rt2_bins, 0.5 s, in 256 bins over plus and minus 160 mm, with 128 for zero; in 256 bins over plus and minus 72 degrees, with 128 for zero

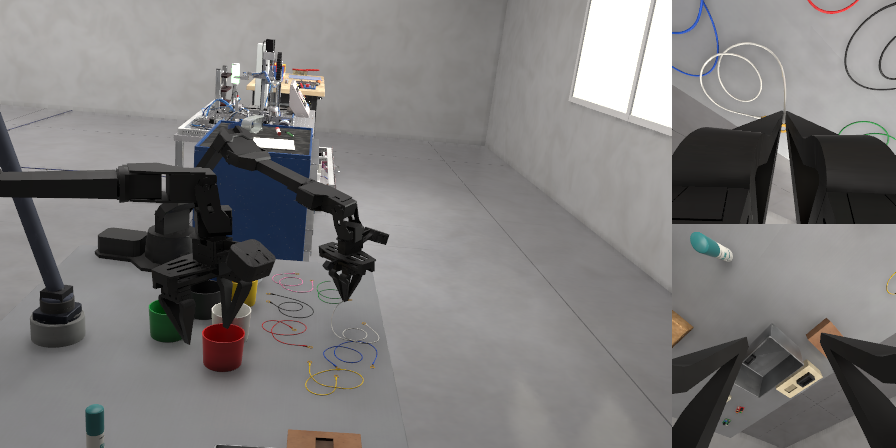R 394 -312 226, 7 -2 -100, 55 84 3, 66. L 546 233 64, 11 4 -99, -71 70 -5, 2. Camera 629 -1118 649, -9 95 -30, 99 12 9

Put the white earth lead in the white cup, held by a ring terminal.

0 128 128 128 128 128 128 0 133 119 218 118 102 120 255
